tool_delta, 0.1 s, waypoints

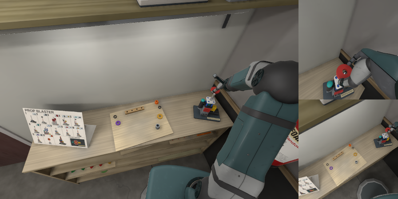R 440 621 585, -23 93 29, 79 1 61, 34, tips 15 12 124, 15 79 125, 6 45 63. Base. Head 11 51. Camera 927, 0 78 63, 100 0 0

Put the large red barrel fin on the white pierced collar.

R492515507500500500485t500510499i501491499m500500500 B500500500 E497500
